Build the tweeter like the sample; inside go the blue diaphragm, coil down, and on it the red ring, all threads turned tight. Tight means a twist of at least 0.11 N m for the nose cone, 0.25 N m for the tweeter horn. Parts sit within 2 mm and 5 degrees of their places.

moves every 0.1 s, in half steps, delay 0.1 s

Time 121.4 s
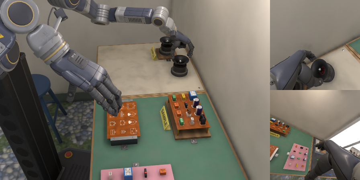C539 R472601367500600500598500480096t515488623i521606624m504606625r487607622l472604602e399583319 L551669527500600499406499467061t515490624i524413625m506414625r490460566l479461560e454628550

L500498500500454500500i500505500m500505500
L499500501500454500500t500497500r500500499
L497500500500456500500t501487498i499506499m500506498r500499498l500499498e535500482
L497498500500456500500t500498500i500502500m500502500r500499500l501500500
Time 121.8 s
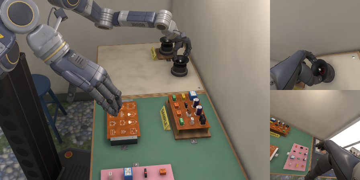C539 R472601367500600500598500480096t515488623i521606624m504606625r487607622l472604602e399583319 L551669527500600500421500439050t515485624i524420625m506420625r490460566l479461560e459630546

L499498501500454500500t500502500m501500500r500500501l500500501
L499500499500454500500i500498501m500498501
L499500499501456501500i500499500
L499498501501456501500
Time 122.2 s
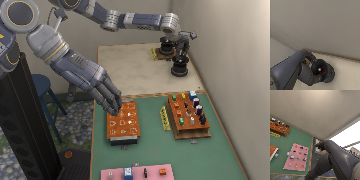C539 R472601367500600500598500480096t515488623i521606624m504606625r487607622l472604602e399583319 L551670526500600499446500416046t515483624i524422625m506422625r490460566l478461560e467630541

L499498501500456500500e536488475
L497506500500462500500
L499512501500472500500
L499514501500486500500
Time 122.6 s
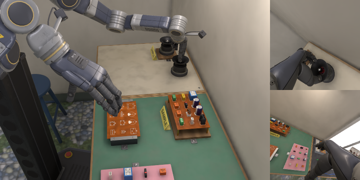C539 R472601367500600500598500480096t515488623i521606624m504606625r487607622l472604602e399583319 L551670526500600500476500403047t515484624i524422625m506422625r490460566l478461560e474628535

L497512500500504500500
L499508501500544500500
L499506501500584500500e439510551
L497506500499600501500i501498501
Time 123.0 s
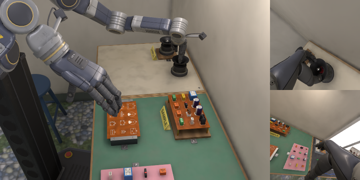C539 R472601366500600500598500480096t515488623i521606624m504606625r487607622l472604602e399583319 L551672527500600500469500405046t515484624i523423625m506422625r490460566l478461560e472630536

L497506500499604501500t500502501e424500557
L499506499499606501500t499502501m501499500
L497506497500604500500i501497500e443478550
L496506498500596500500m500499500
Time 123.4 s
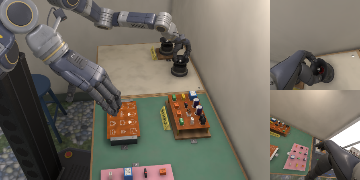C539 R472601367500600500598500480096t515488623i521606624m504606625r487607622l472604602e399583319 L551672527500600500412500453046t516483625i524423625m506422625r490460566l478461560e456629548

L496508498499588501500i501496500
L497508500499584501500t499504500
L496508501500582500500
L496508501500580500500t500505500
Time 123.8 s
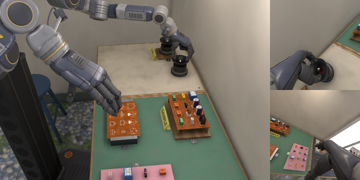C539 R472601367500600500598500480096t515488623i521606624m504606625r487607622l472604602e399583319 L551672527499600500404499527045t515482625i524422625m506422625r490460566l478461560e452620557

L497506500500584500500
L497506500500586500500t500506500i500496501
L497506500500590500500t499507500
L496508501500598500500e589464464
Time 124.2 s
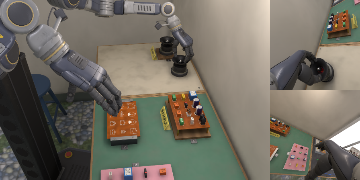C539 R472601367500600500598500480096t515488623i521606624m504606625r487607622l472604602e399583319 L551672527499600500438499578046t515483624i524422625m506422625r490460566l478461560e464617553

L497506500499580499500e578464463
L497506500499540499500t499507500
Lt499507500
L494506503501502499500
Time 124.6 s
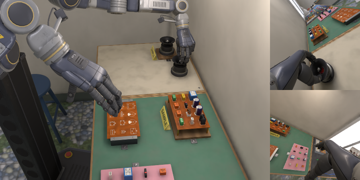C539 R473601366500600500598500480096t515488623i521606624m504606625r487607622l472604602e399583319 L551672526499600500478500598047t515484624i523423626m506421625r490460566l478461560e474612549

Li501494500
L497506503
hold
L497500503t499507500i501494500
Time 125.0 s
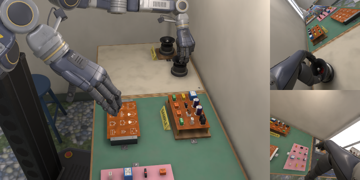C539 R472601367500600500598500480096t515488623i521606624m504606625r487607622l472604602e399583319 L551672526500600500478500598047t515484624i523423625m506421625r490460566l478461560e474612549

L497490503
L497486503500482500500i501494500
L497490503500442500500t500502500i500498500
L496496501501414499500t501490500i499505500m500504500r500500499l501500499e416530539
